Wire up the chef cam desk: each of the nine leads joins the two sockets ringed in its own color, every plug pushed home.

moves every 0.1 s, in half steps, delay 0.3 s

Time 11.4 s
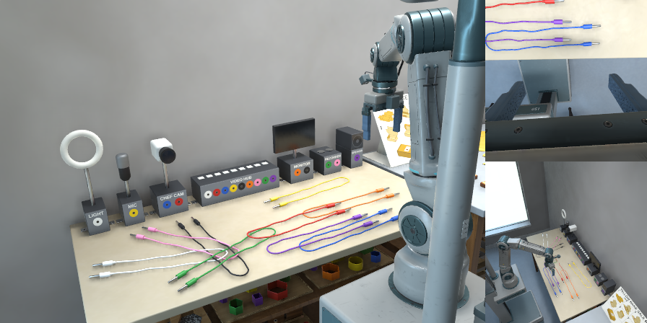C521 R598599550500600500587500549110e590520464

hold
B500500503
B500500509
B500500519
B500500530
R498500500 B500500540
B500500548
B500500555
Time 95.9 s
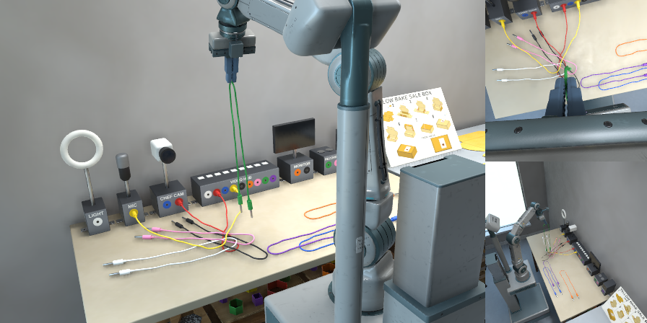C521 R490549534490594533596500530003e558537470

hold
hold
hold
hold
hold
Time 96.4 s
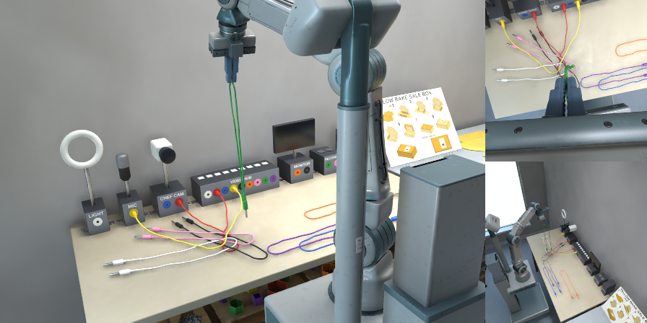C521 R490549534490594533596500530003e558537470

hold
hold
hold
hold
R508504513
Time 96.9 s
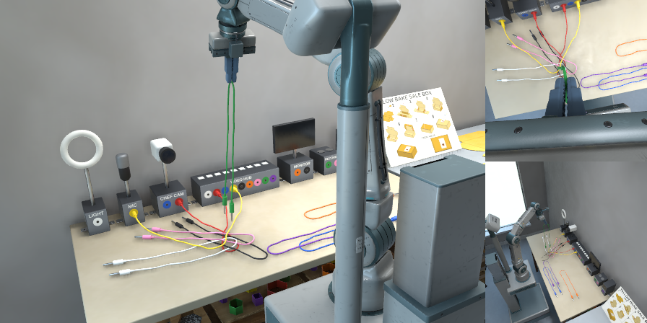C521 R490549534490594533596500530003e558537470

R514510528
R525516549
R534522566
R546530584
R554536597
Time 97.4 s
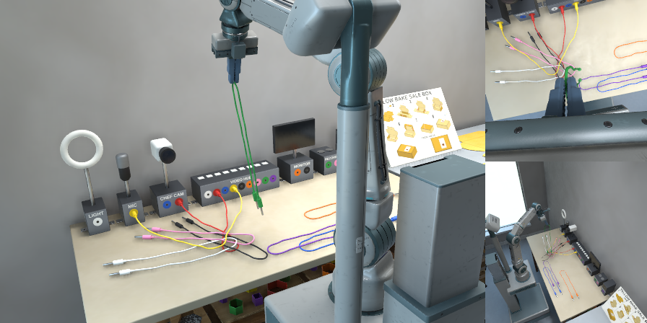C521 R494551541490594532595500530003e559537470

R559544599
R562550594
R567558587
R570566581
R570574569
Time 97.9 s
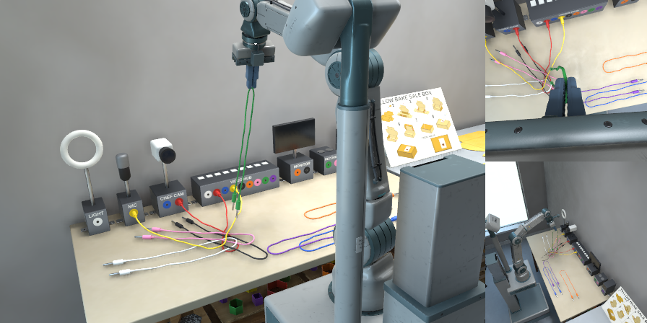C521 R509563566490594532595500530003e558537475

R571578561
R574584552
R575588544
R574592538
R576592536
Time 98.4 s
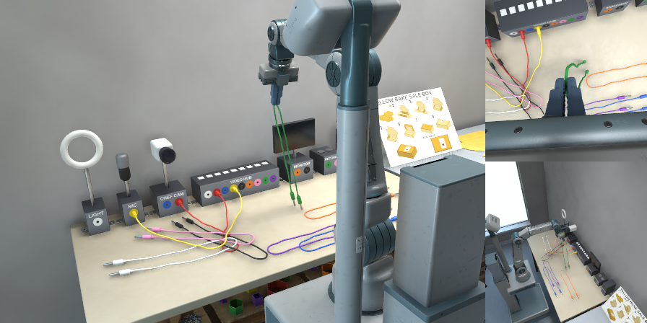C521 R526581581490594532595500530003e559538479

R576592538
R576592538e491506534
R574592536
R572592536
R576592538500502498500
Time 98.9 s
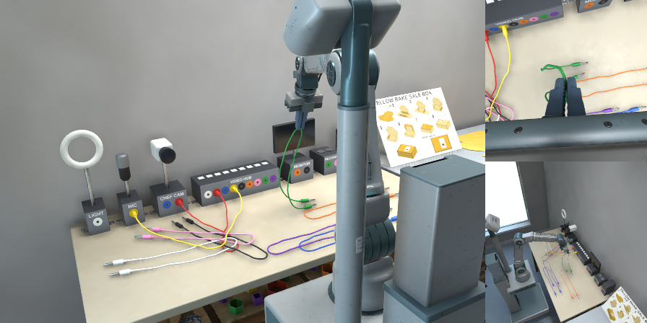C521 R546606592489594532595501530003e559539486

R576592538498502498500
R576592536496500499500
R576592538496500499500
R576592538496500499500
R574592538496500499500
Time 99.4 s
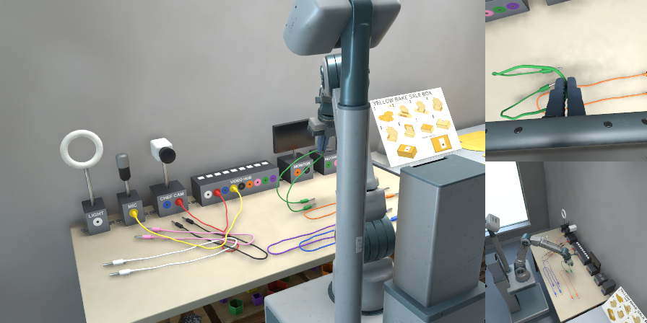C521 R566631601490595530596500530003e558544502

R576592536498500498500
R576590536497500496500
R570586535498500498500
R563582531496500499500
R554570525
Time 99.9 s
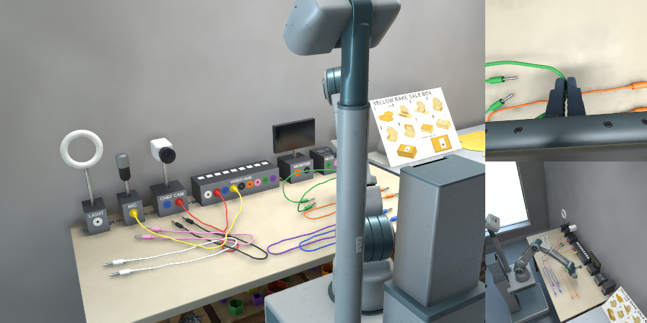C521 R586655611492596526595500530003e565556523

R543554520
R530538514
R517526508
R507512503
R502502502
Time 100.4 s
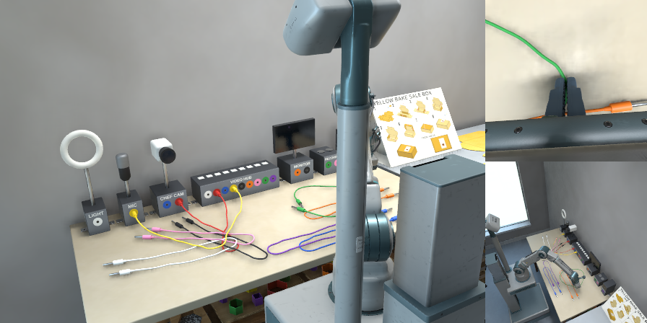C521 R599673618492597525595500530003e573568536

hold
hold
hold
hold
hold
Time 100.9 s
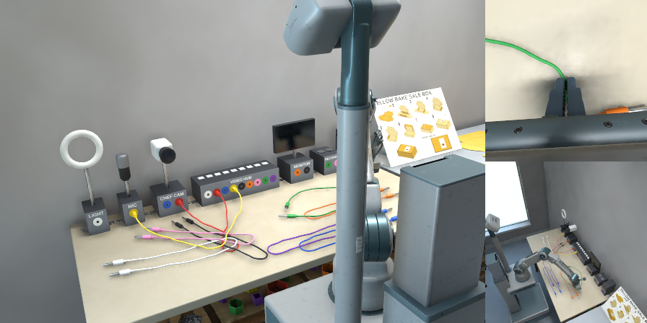C521 R600674618492597525596500530003e574569537

R500500500500500500540
R500500500500500500540
R500500500500500500524
hold
hold
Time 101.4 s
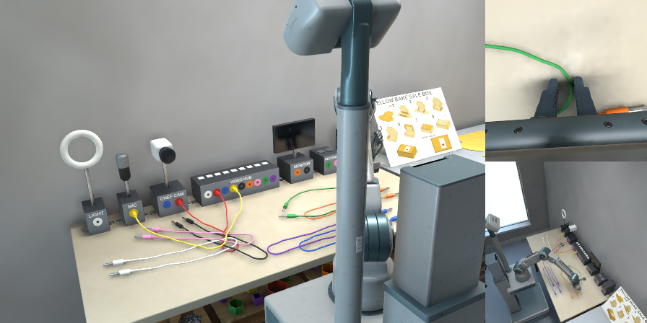C521 R600674618492597525596500530043e574569537

R500490500
R500476500
R500452500
R500428498
R491406491500496500500
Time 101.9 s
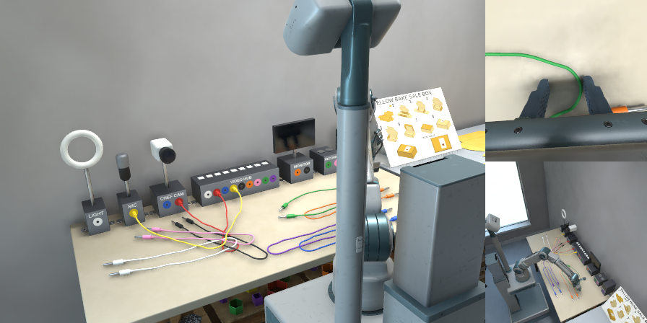C521 R600672618492597525596500530044e574568536

R477392481502490500500
R452412460504476501500
R426452434507458505500
R408486418509444507500e493448424
R403500415511440507500
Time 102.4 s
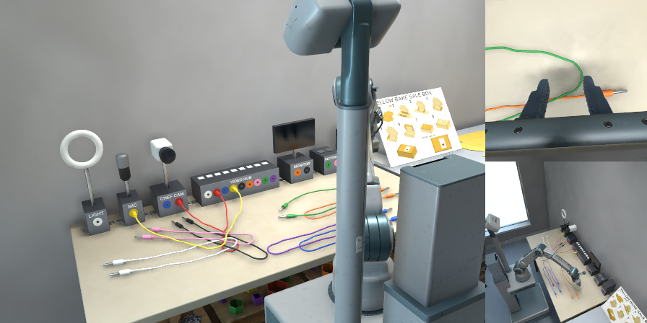C521 R593648612488596526591500541044e571557524

R401504415509440509500
R403506413508442511500
R401506413508442511500
R399504413506442511500
R406504419504444512500
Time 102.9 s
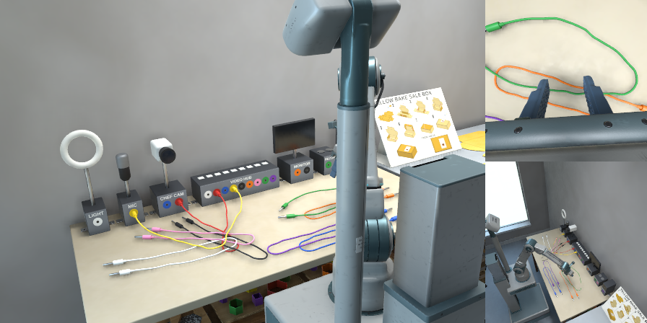C521 R570648591470592524561500579044e570546506

R415506427502450512500
R429514443501462510500
R444524462501476506500
R463528479500488502500
R481524493
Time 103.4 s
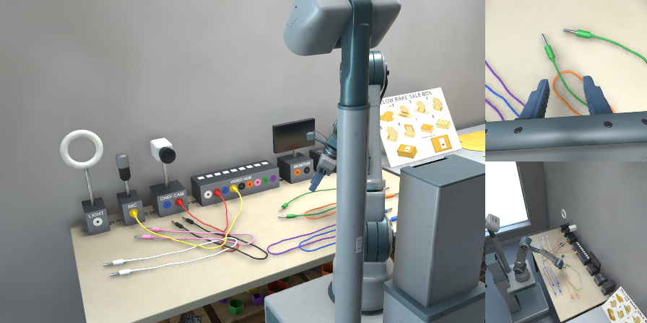C521 R545650570453588509517500598044e569542498

R492514499
hold
hold
hold
hold
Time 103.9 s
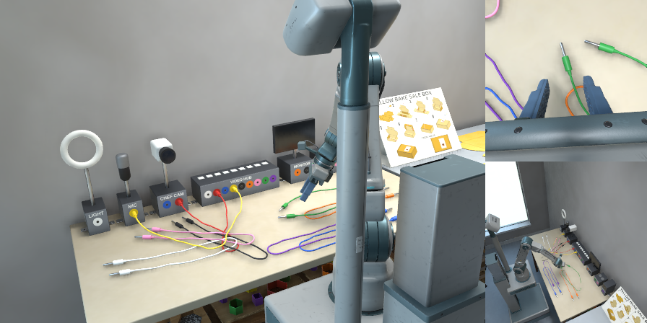C521 R541654569452587507514500599044e568543500

R496508503500498500478
R490518503500494500500
R482532505500488500500
R479542505500482500500
R475552506500476498500
R473556506500476498500
R476550503500484498500
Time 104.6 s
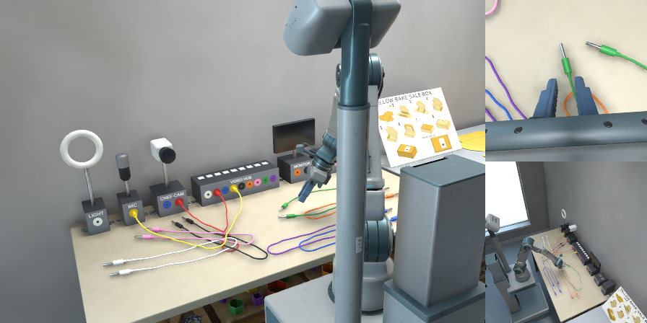C521 R539659569452587504508500600022e568546506

R484540500500494500500
R490528499
R494520501
hold
hold
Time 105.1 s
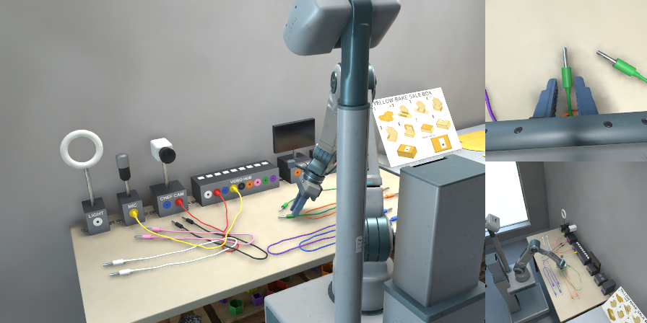C521 R533672570452588497494500600022e568552517

hold
R502500500500500500478
hold
hold
hold
